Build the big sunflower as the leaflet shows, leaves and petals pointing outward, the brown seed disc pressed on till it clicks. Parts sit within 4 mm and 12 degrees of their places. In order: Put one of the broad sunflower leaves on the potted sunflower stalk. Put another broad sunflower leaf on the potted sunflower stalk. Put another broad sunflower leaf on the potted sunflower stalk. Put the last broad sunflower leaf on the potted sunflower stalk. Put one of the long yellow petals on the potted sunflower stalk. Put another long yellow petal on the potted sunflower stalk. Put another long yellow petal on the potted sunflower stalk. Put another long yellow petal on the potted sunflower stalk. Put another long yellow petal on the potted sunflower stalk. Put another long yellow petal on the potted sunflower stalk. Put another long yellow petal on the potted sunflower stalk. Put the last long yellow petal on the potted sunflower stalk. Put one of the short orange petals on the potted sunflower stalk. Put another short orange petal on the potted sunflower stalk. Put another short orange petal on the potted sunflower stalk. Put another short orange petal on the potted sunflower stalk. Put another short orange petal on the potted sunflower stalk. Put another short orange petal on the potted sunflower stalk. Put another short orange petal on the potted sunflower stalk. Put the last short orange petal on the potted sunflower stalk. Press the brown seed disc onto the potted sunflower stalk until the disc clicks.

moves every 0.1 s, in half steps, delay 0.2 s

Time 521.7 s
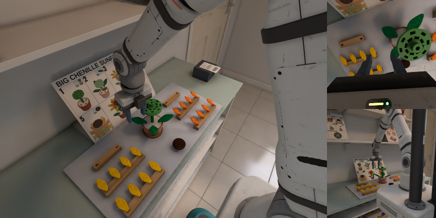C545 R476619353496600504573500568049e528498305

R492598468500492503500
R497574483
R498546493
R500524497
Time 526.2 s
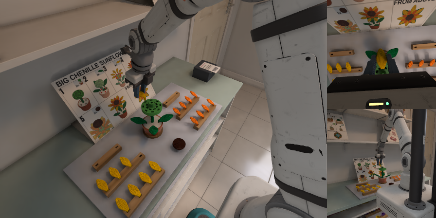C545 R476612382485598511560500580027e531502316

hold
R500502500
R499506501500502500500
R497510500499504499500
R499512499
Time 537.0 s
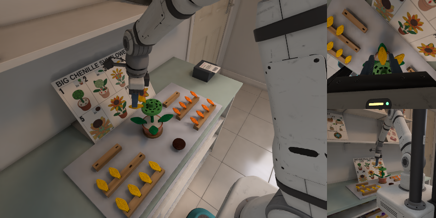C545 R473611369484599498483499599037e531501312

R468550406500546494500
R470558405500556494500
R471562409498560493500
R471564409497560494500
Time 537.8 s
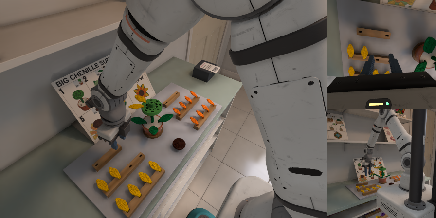C545 R461632334493600504545500589037e517503300

R488556458
R494538478
R497520492
R500508497
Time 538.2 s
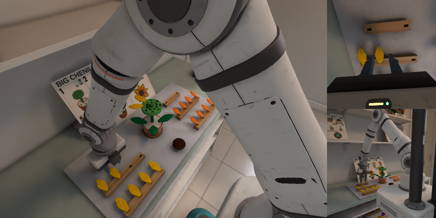C545 R456646320495600504560500580037e506509297

hold
hold
hold
R500512500
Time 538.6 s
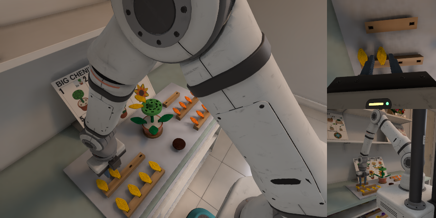C545 R456648319495600504560500580037e504511297

R500524500
R500528500
R500522500
R501512499
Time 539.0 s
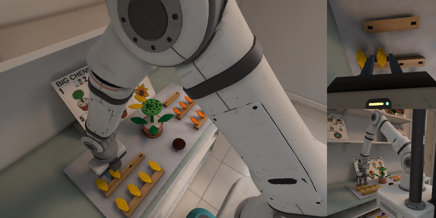C545 R456652319495600504560500580037e502513298

hold
hold
hold
R500500500500500500463
hold
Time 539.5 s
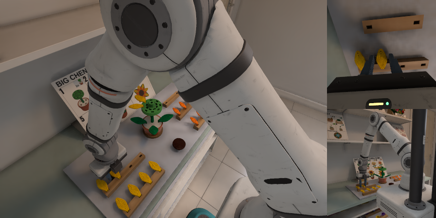C545 R456654319494600504560500580037e500514299

hold
hold
hold
hold
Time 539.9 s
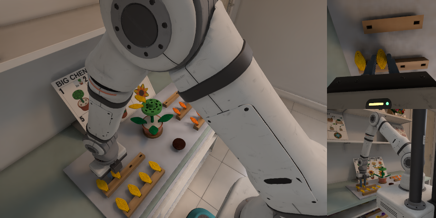C545 R456654319494600504560500580027e500515299

R500496500
R500488500
R500476500
R501464501
R504458510
R512454525500502500500
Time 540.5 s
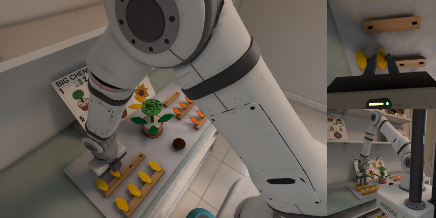C545 R456651319494600504560500580027e502513298

R521446548500508500500
R530434570501516501500
R537426588501528501500
R540424597503538503500
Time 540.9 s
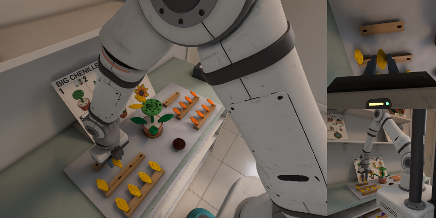C545 R459640326494600504563500578027e509507299

R543426599506546503500
R543428602506548503500
R545430604506548503500
R545434606506548503500
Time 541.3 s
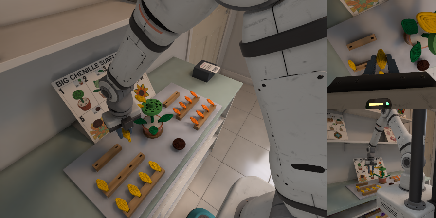C545 R468625346494599508582501557027e522501302

R546440608507546501500
R548444609506542500500
R549458608506534500500
R546480602503520500500
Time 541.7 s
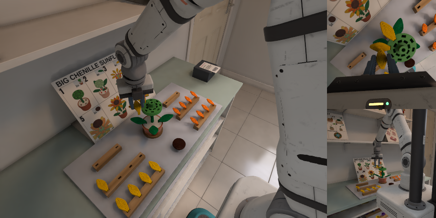C545 R477611368495599514596501527027e531498306

R536506581503508500500
R521528550
R509532522
R503522506
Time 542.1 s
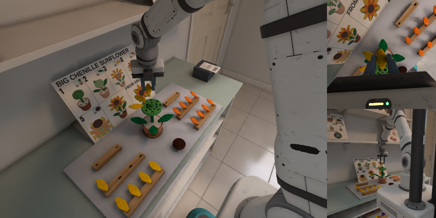C545 R486609387497599516599501514027e534500314

R501510501500500500500
hold
hold
hold
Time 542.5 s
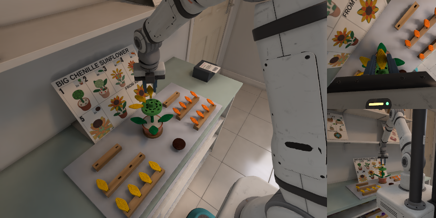C545 R487613389497599516599501514027e533503317

R500502500
R500506500
R499510501
R499510501
R500510500
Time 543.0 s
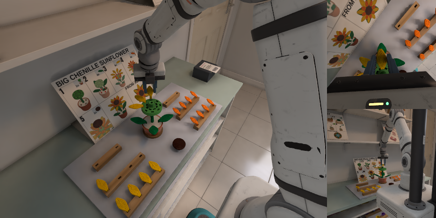C545 R487614389497599516599501514027e533503318

R501508499
hold
R500502500
R499504499
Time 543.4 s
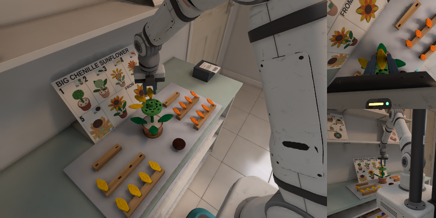C545 R487616389497599516599501514027e532504318

R500510500
R500512500
R500510500
R501504499
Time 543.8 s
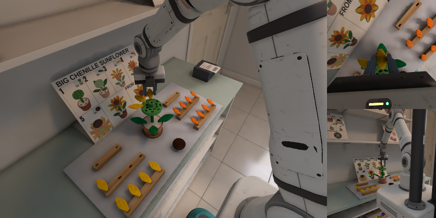C545 R486617389497599516599501514027e531504319

hold
hold
R500500500500500500510
hold
hold
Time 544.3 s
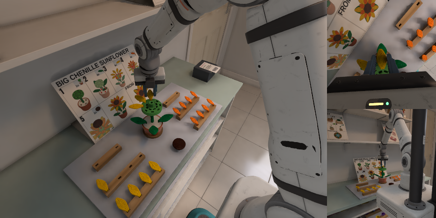C545 R487618389497599516599501514027e531504319

hold
hold
R500492500
R500484500
R500472500
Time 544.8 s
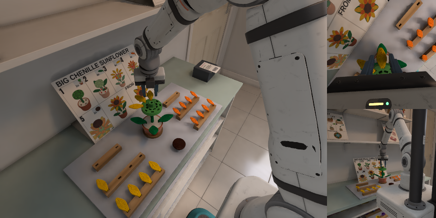C545 R486618389497599516599501514037e531505319

R500462500
R494460486
R485468466
R470486438499494499500
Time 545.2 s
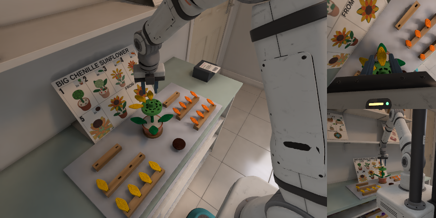C545 R486613389497599516599501514037e533503317

R457506415497488500500
R450524396496476499500
R447534391494466497500
R448540389491460497500
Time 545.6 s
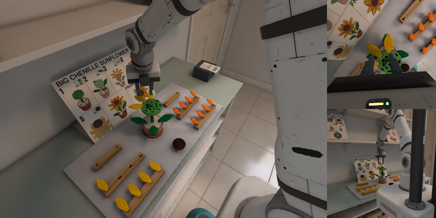C545 R481610377497599515598501518037e532499310

R448544392491460497500
R449546394491458497500
R449550394493458496500
R451554395493458496500
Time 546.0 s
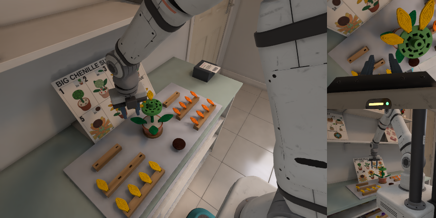C545 R470618355496599510590500543037e526499304

R452554396493458496500
R454558398493462496500
R454560401494468497500
R455564408497478497500
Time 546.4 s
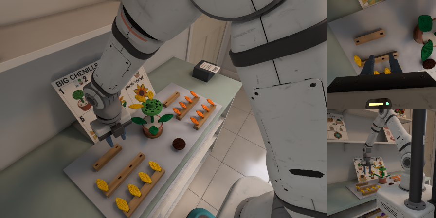C545 R460629333497600504573499568037e516503299

R460562417
R472556437497496500500
R481544459
R490528482499500501500
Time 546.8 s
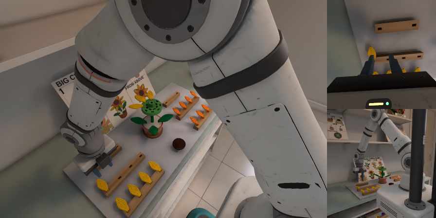C545 R451642314499600502561499579037e504510293

R497514494
hold
hold
hold
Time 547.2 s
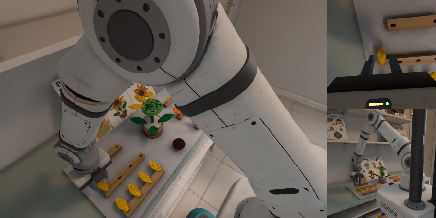C545 R448648308499600501560500580037e499514292

hold
R499512499
R500526497
R500530497
R501522499
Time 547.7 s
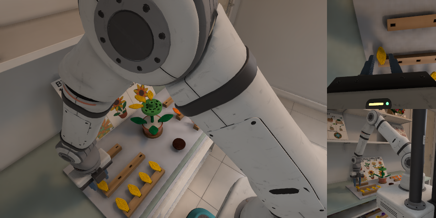C545 R448649308498600501560500580037e498514292

R500510500
hold
hold
hold
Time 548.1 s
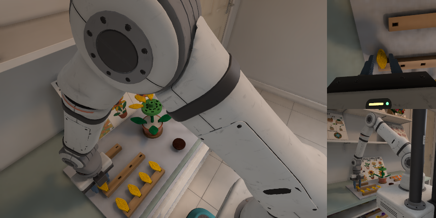C545 R448654308499600501560500580037e496517293

R503500500500500500463
hold
R500500500
hold
hold
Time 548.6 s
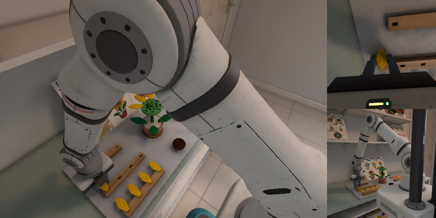C545 R448654308498600501560500580028e496517293

hold
R500494500
R500488500
R499476501
R499466501
R504460507
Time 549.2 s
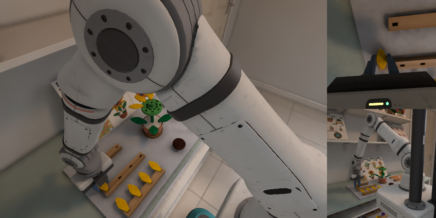C545 R448653308499600501560500580027e496516292

R513460518500498500500
R522456538500486500500
R531452554501470501500
R535450561501450501500
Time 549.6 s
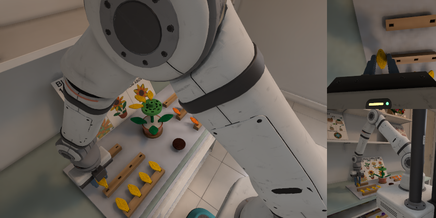C545 R449646309498600501560500580027e501512292

R537452560501436501500
R535456559502428504500
R534458557502426504500
R534460557500426503500
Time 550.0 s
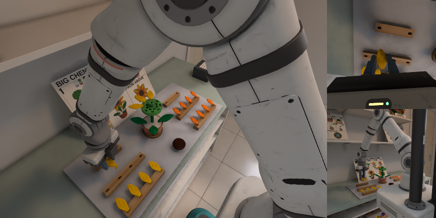C545 R456636321497600501532500595027e511505296

R534460557500426503500
R534460557499426504500
R534460557499426504500
R535460559499426504500
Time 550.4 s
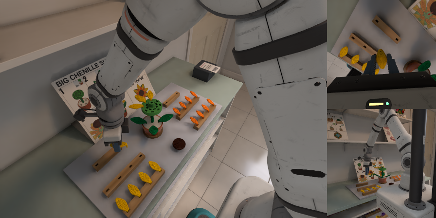C545 R463627333494600499480500598027e520501300

R537460563499426504500
R541460567497440503500
R544460573499460501500
R541470564500480500500
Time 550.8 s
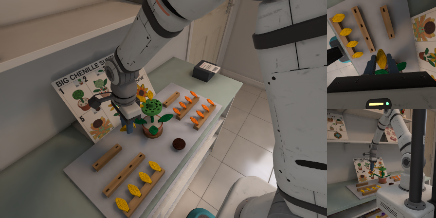C545 R470619345492600494433499574027e527499304

R531482549
R518494531501498499500
R507502513
R502504504
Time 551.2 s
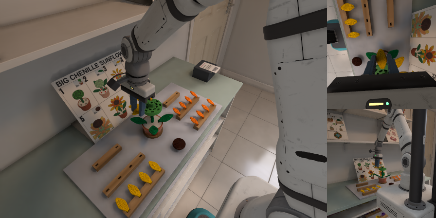C545 R478612358493599492420499560027e532499308

hold
hold
hold
R501502499
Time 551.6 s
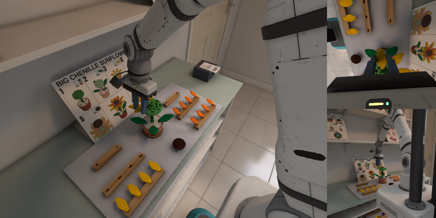C545 R479613360493600493420499560027e532499309

R503506497
R503510497
R503510497
R501510499
R501508501
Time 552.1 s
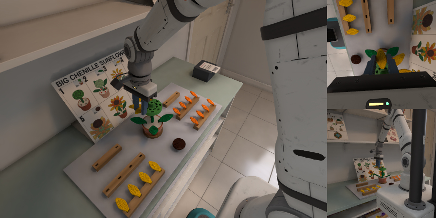C545 R479614360493600493420499560027e532499310

R500506503
R501504501
R501506499
R501508499
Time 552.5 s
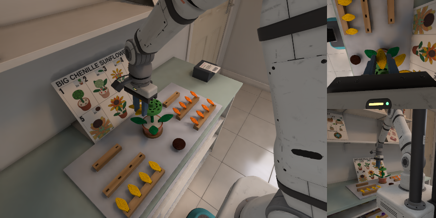C545 R480616360493600493420499560027e531500310

R500510500
R500510500
R500506500
hold
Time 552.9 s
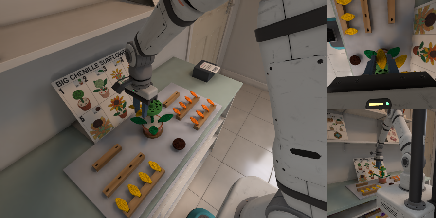C545 R480618360493600492420499560027e531500311

hold
R500500500500498500510
hold
hold
hold
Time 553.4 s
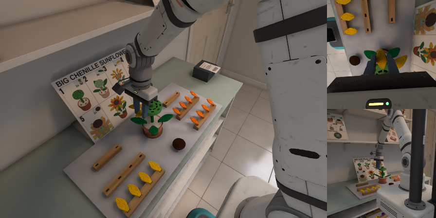C545 R480618360493600492420499559028e530501311

R500498500
R500490500
R500480500
R500470500
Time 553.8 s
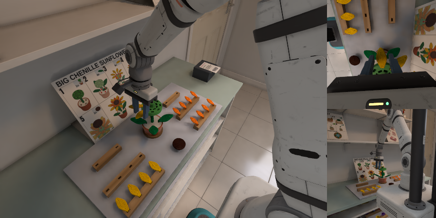C545 R480618360494600492420499559037e530501311

R503464497
R507470484500502500500
R513482466500508500500
R519502446500530497500
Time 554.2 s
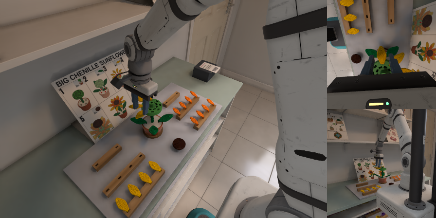C545 R480612360493600493420499559037e532499309

R523520436501552496500
R523534436503568497500
R521538443503576497500
R521540449501580496500
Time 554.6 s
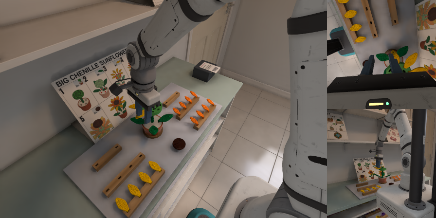C545 R484614349493600495438500578037e536495303

R519542451501580496500
R517546453501580496500
R519548454500582494500
R517552459498582496500
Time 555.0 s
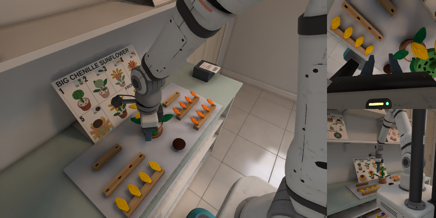C545 R488622338494600500489499599037e536493298

R516558463498580496500
R515568464498568496500
R513578466499552499500
R509570476499530499500
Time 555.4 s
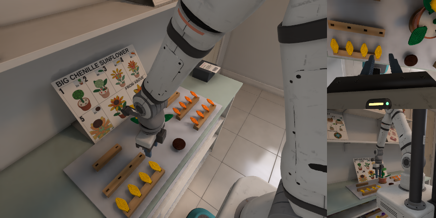C545 R491634330498600501545500589037e531495299

R505554489
R501530496
R501514499
R501504499
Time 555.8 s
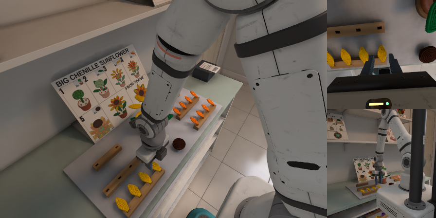C545 R493647326499600501561500580037e521502304

hold
hold
hold
R500512503
R499526504501500501500
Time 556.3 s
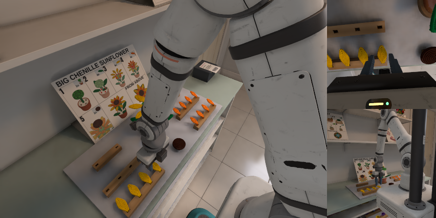C545 R493649325499600501560500580037e520503305

R499530504
R500522500
R500510500
hold
